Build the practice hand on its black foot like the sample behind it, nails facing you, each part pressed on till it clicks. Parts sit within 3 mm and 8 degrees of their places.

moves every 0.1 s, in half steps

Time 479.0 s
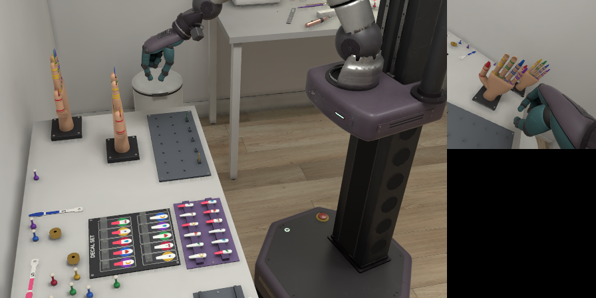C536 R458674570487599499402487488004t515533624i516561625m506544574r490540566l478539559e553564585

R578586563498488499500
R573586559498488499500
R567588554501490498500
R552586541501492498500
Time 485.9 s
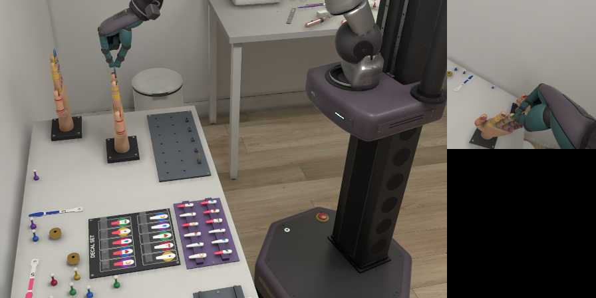C536 R435649544489599499401489492000t515541624i517553626m507545563r490542556l478541551e547563560

hold
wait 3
R502500504
hold
hold
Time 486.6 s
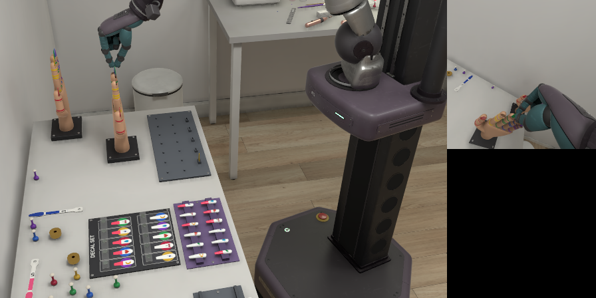C536 R435649544489599499401489491000t515541624i517553626m507545563r490542556l478541551e547563560

Rt503511496r499501500
hold
hold
hold
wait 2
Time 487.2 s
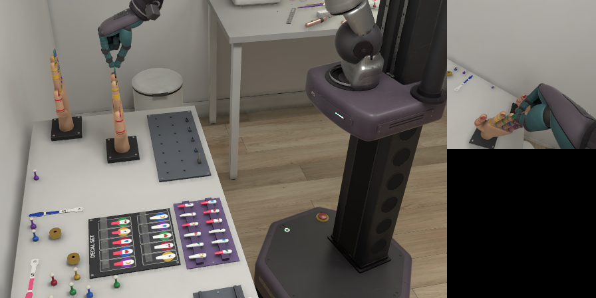C536 R435649544489599499401489491000t515541624i517553626m507545563r490543556l478541551e547563560

R504500501502508507500
R506504502505516514500
R507506500503514512500
R504506501
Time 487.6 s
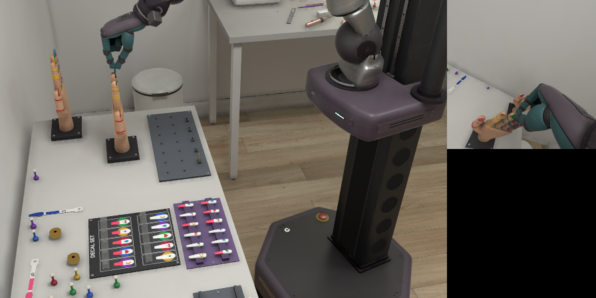C536 R435650544483599502401483498000t515541624i517553626m507545563r490543556l478541551e549562555

R499506502
R496506502
R497506500
R500508500
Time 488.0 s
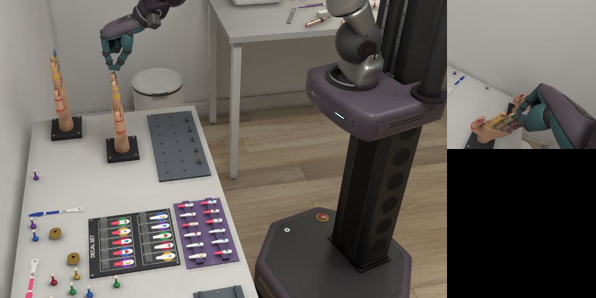C536 R435652544482598502402483498000t515541624i517553626m507545563r490543556l478541551e548562554

R502508501
R504508501
hold
hold
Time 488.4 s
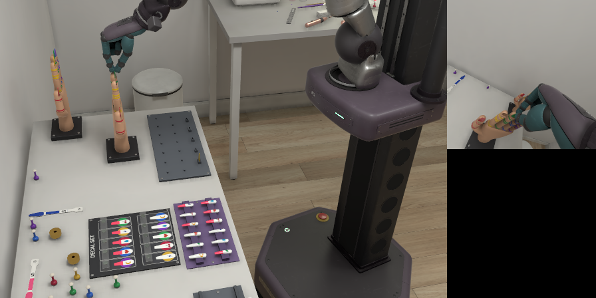C536 R435653544482598502402482498000t516541624i517553626m507545563r490543556l478541551e548563553

hold
hold
R502502501t504518493i503481492m500500501
R503508502t505527487i505472485
R503516502t505529486i506471484
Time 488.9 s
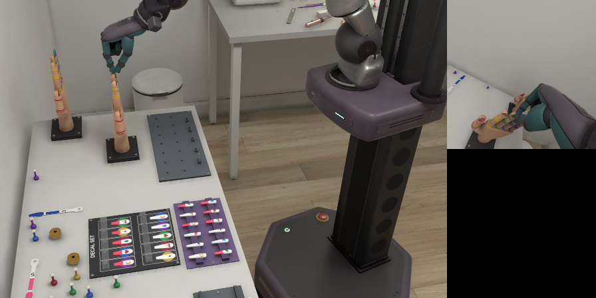C536 R435653544482598502402482498000t515542624i516552626m507545563r490543556l478541551e548563553

R506524502i506470484
R506526502m500500499
R506528502t506528486
hold
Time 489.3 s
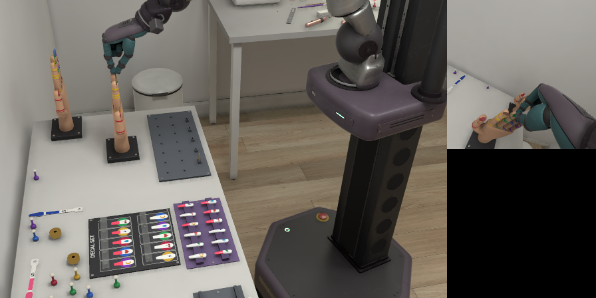C536 R435654544481598502402481498000t515543624i517553626m507545563r490543556l478541551e547563553

Rt504528486i506470483
hold
hold
R500514503t504523489i505474487
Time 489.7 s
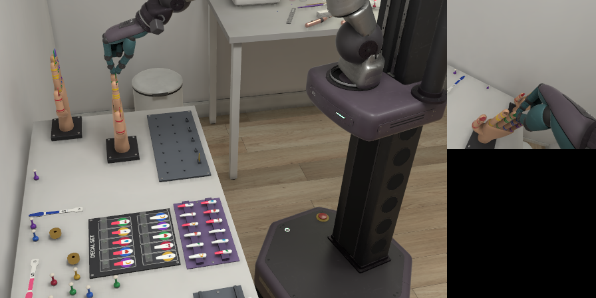C536 R435654544481598502402481498000t514544623i517553626m507545563r490543556l478541551e547563553

R500506503t503519491i504477489
R499500502t503517493i504479491
R499498502t502515494i503481492
Rt502514495i503483493
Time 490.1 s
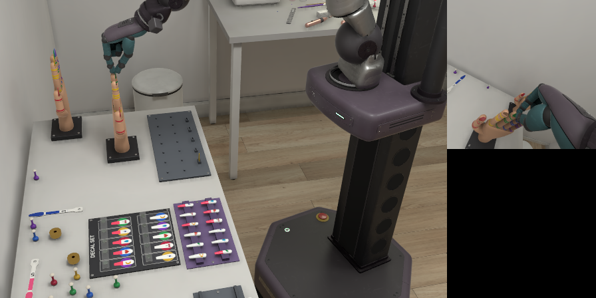C536 R435654544482598502402482498000t514543624i517553626m507545563r490543556l478541551e547563553

Rt502514495
Rt501513495i500484493
hold
Rt500512495i500485494
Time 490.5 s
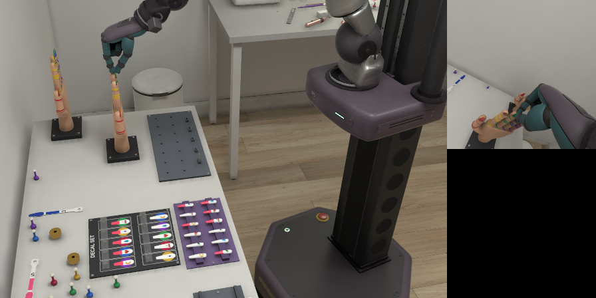C536 R435654544482598502402482498000t514542624i516553626m507545563r490543556l478541551e547563553

Rt503512495
R503500502t501506498i501493498
R503498502t500500501i500499500
Rt500498500i500502500
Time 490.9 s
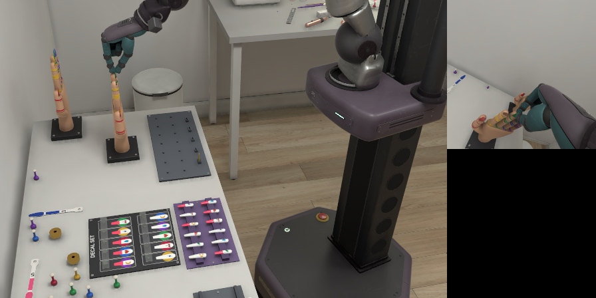C536 R435653544482598502402482498000t514542624i516554626m507545563r490543556l478541551e548563553

Rt500496500i499504500
Rt500492500i499507499m500500502r500499502l500499501
Ri499507499m500497504r500498504l500499504
Rt501495500i500504499m500500505r500499503l500499503
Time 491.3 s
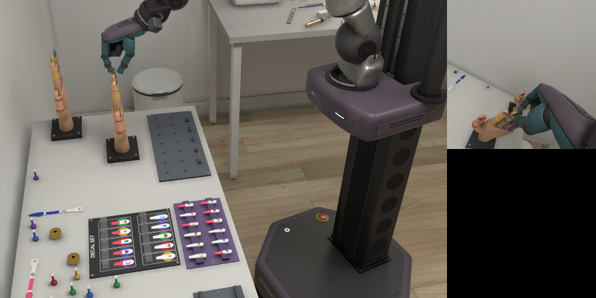C536 R435654545483598502402483498002t514535624i516560625m507544565r490542558l478541553e548563553

Ri500501500m500498506r500499506l501499505
Rm500500507l501499504
Rr500499505l501499504
Ri500499500r500500502
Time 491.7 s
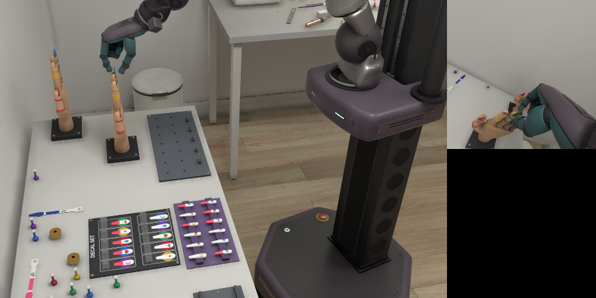C536 R435653545483598502402483498004t515533624i516562625m507543572r490540564l478539558e548563553

R500494500m499501502r500500502
R502488501
R502480501
R503474502
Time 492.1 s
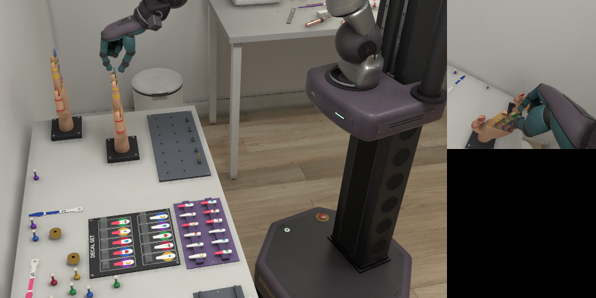C536 R435652545482598502402483498004t515533624i516561625m506544574r490540566l479539559e548562553

R511470498
R524474495500498500500
R547498490500494500500
R568530488500492497500
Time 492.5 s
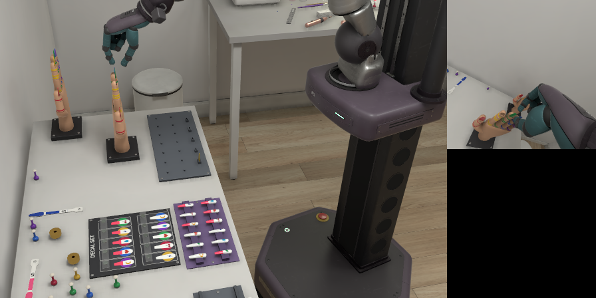C536 R439648544482598502402483497004t515533624i516561625m506544574r490540566l479539559e553560554

R585558483500490497500
R596574481500490497500
R601582480500488497500
R604584480498488496500
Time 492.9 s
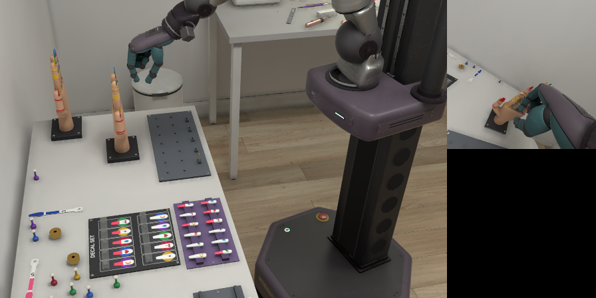C536 R454660540484599501402484491004t515533624i516561625m506544574r490540566l479539559e558558554

R603586479498488496500
R603586479498488496500
R603586479499488494500
R600588482501488496500
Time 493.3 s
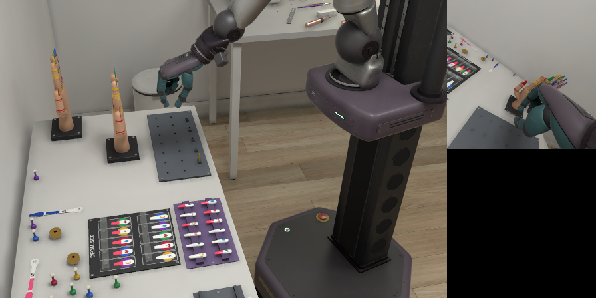C536 R472675536486599499402486484004t515533624i516561625m506544574r490540566l479539559e559558551

R586596484500490497500
R569604487500492497500
R546602492
R528590496
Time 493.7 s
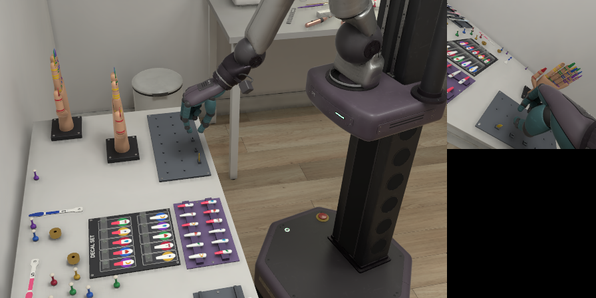C536 R485692534488599498403488479004t515533624i516561625m506544574r490540566l479539559e550563544

R513570499
R506550502e450538470
R503530502e470524480
Re486512489
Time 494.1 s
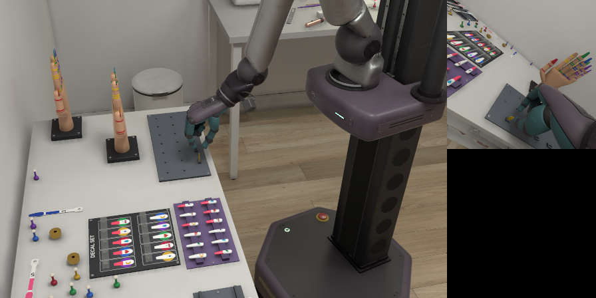C536 R486703534488599498403488479004t515533624i516561625m506544574r490540566l479539559e540570538

hold
hold
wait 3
R499504502
R499512502497498500500
